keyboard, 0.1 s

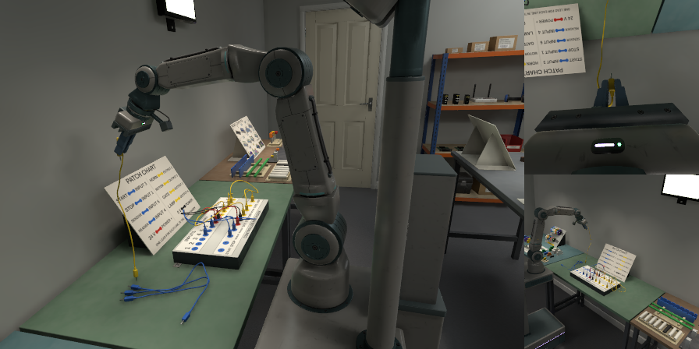R -404 200 861, -58 81 13, -23 0 -97, 11. Base. Camera 639, -1 32 95, 100 5 0

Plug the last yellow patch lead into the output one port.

> d5 f15 w20 x11
